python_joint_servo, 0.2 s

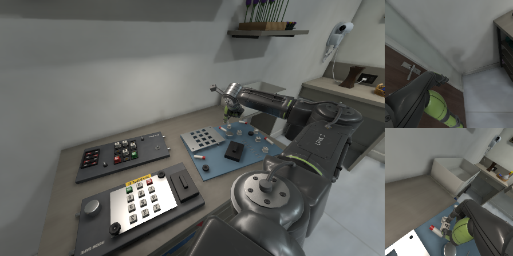R joints 75 109 -75 100 57 -78 95, 292 -696 85, 21 -2 -98, -8 -100 0, 5, tips 15 31 124, 16 59 125, 6 44 65, -10 41 58, -21 40 53. L joints 16 87 22 110 87 -92 19, 383 444 227, 0 0 -100, -100 0 0, 96, tips 15 12 123, 21 -106 124, 4 -106 125, -13 -107 122, -28 -104 102. Torso joints 291. Base. Head -54 35. Camera 70 -72 477, 48 -66 -58, -81 -58 0
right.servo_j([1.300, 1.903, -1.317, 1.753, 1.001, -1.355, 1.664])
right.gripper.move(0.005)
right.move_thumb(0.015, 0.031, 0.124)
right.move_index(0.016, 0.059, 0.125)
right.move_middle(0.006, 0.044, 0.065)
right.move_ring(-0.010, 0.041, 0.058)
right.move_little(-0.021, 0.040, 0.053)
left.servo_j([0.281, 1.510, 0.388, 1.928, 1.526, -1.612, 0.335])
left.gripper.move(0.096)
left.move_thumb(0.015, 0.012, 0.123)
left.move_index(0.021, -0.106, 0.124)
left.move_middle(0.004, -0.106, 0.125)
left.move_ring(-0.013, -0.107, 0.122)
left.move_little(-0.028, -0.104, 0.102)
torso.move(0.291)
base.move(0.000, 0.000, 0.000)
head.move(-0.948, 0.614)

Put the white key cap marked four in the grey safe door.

right.servo_j([1.314, 1.748, -1.278, 1.824, 0.949, -1.563, 1.858])
right.gripper.move(0.000)
right.move_thumb(0.016, 0.042, 0.121)
right.move_index(0.018, 0.048, 0.122)
right.move_middle(0.006, 0.044, 0.064)
right.move_ring(-0.010, 0.041, 0.057)
right.move_little(-0.021, 0.041, 0.052)
left.servo_j([0.280, 1.504, 0.390, 1.930, 1.522, -1.616, 0.335])
torso.move(0.292)
